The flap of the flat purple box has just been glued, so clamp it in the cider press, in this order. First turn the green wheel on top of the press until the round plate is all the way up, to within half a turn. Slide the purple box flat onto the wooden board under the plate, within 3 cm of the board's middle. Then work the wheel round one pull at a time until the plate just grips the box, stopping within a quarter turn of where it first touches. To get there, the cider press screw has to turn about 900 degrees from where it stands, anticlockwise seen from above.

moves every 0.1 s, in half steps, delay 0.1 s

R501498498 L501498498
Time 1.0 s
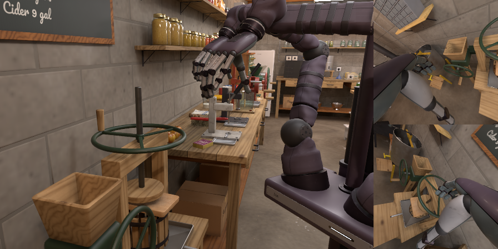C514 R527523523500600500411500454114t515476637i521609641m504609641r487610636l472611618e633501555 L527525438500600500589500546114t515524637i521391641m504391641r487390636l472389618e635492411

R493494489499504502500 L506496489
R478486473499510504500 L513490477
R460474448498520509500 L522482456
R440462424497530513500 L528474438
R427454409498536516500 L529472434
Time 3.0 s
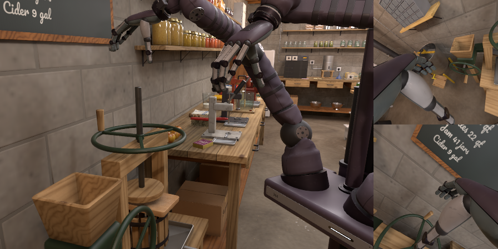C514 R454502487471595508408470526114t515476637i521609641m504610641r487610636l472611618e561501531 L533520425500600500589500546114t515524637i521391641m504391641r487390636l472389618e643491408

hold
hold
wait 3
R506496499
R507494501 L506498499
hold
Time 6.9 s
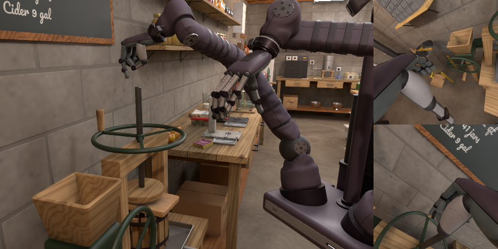C514 R452520488470595509409469526000t522546589i516542641m507535580r491532570l478531563e558518530 L533537425500600500589500546114t515524637i521391641m504391641r487390636l472389618e644506408

R503548500e497554498 L503548500e497554500
R503550500e498554499 L503552500e500554500
R503550500e498554499 L503550500e500554500
R503552500e500554500 L503554500e500554500
R503552500e500554500 L503552500e500554500
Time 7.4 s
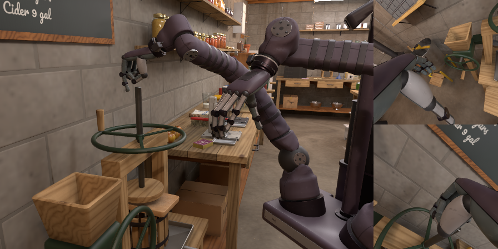C514 R452530488470595509409469526000t522546589i516542641m507535580r491532570l478531563e558529530 L533548425500600500589500546114t515524637i521391641m504391641r487390636l472389618e644517408

R503550500e498554499 L503550500e500554500
R503550500e500554500 L503552500e500554500
R503550500e498554499 L503550500e498554499
R503552500e500554500 L503552500e500554500
R504548501e498554499 L503550500e497554500
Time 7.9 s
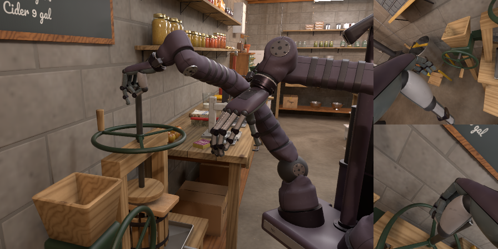C514 R452540488470595509409469526000t522546589i516542641m507535580r491532570l478531563e558540530 L533558425500600500589500546114t515524637i521391641m504391641r487390636l472389618e644528408

R504552501e500554500 L503554500e500554500
R503550500e498556499 L504552501e500554500
R503550500e498556499 L503550500e500554500
R503550500e498556499 L503550500e498554499
R503550500e498554499 L503552500e498554499
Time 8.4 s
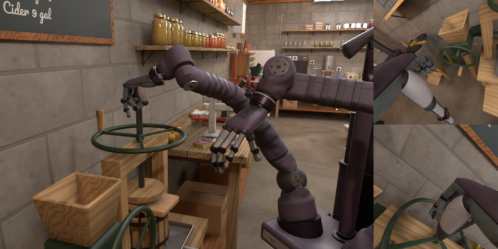C514 R452552488470595509409469526000t522546589i516542641m507535580r491532570l478531563e558551530 L533570425500600500589500546114t515524637i521391641m504391641r487390636l472389618e644539408

R503552500e500554500 L503554500e500554500
R503552500e500554500 L503552500e499554502
R503546500e497556498 L503546500e497554500
R503538500e493556492 L502538501e494554501
R503526500e493544492 L502526501e494540501
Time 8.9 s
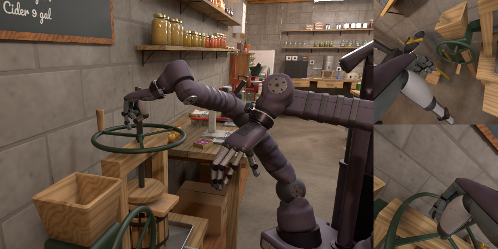C514 R452563488470595509409469526000t522546589i516542641m507535580r491532570l478531563e558562530 L533581425500600500589500546114t515524637i521391641m504391641r487390636l472389618e644550408

R503514500e495526496 L503514500e497524500
hold
hold
L503502500
hold
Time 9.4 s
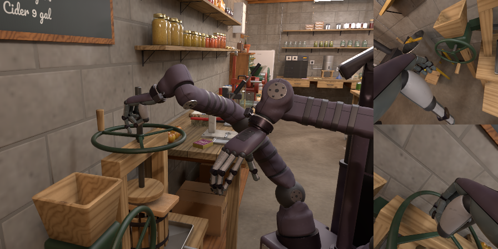C514 R452566488470595509409469526000t522546589i516542641m507535580r491532570l478531563e557568529 L533584425500600500589500546114t515524637i521391641m504391641r487390636l472389618e643555408

hold
hold
R501526498499500502500
R501552498
R511574499498498499500
R527578498498496499500
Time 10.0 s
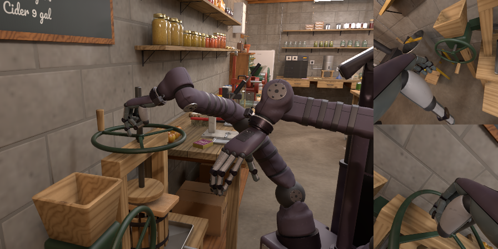C514 R452568488470595509409469526000t522546589i516542641m507535580r491532570l478531563e559567531 L533584425500600500589500546114t515524637i521391641m504391641r487390636l472389618e643555408

R551558500498492496500
R573534507498486496500
R598512524498480493500
R613502544499478492500
R615498573499476492500i501495498
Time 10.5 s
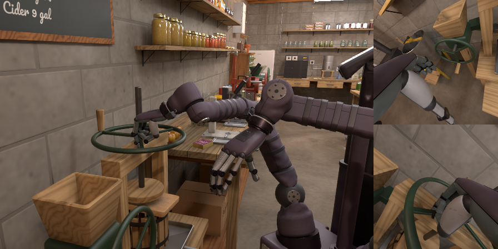C514 R462580488471596505406471520000t522546589i514549643m507535580r491532570l478531563e575560538 L533584425500600500589500546114t515524637i521391641m504391641r487390636l472389618e643555408

R608494598499476494500
R582494619498474496500i501493497
R555496633500474497500i501492497
R522496643500474497500i501492497
R493496647500474500500i501492497
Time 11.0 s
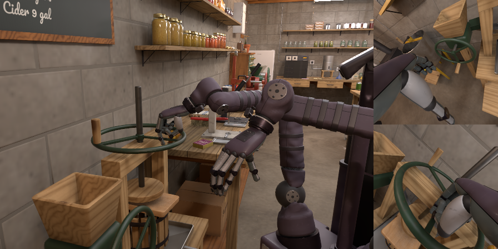C514 R481581506475597500403475502000t522546589i515546642m507535580r491532570l478531563e606554537 L533584425500600500589500546114t515524637i521391641m504391641r487390636l472389618e643555408

R461496643500474503500i501493497
R434500632500474503500
R406502612501474506500
R385504590501474506500
R369506559501474508500i499502501
